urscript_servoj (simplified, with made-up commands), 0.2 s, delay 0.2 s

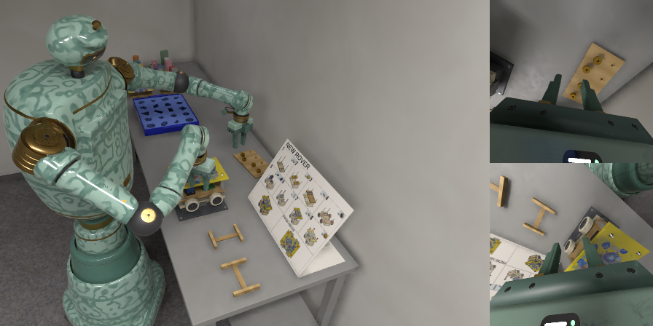R joints 61 10 -63 104 111 -139 56, 405 6 198, 3 10 -99, -97 26 0, 42. L joints 55 55 -54 80 104 -106 14, 497 409 120, -1 -4 -100, 62 78 -4, 38. Torso joints 367. Base. Camera 619 -930 1008, -5 80 -59, 99 11 6
right: servoj([1.0607, 0.1804, -1.0923, 1.8158, 1.9432, -2.4326, 0.9859])
right: rq_move(157)
left: servoj([0.9643, 0.9571, -0.9383, 1.3995, 1.8180, -1.8462, 0.2377])
left: rq_move(168)
set_torso([0.367])
set_base([0.000, 0.000, 0.0000])

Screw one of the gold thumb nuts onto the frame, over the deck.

left: servoj([0.9287, 0.8841, -0.9177, 1.0959, 1.6725, -1.6753, 0.2336])
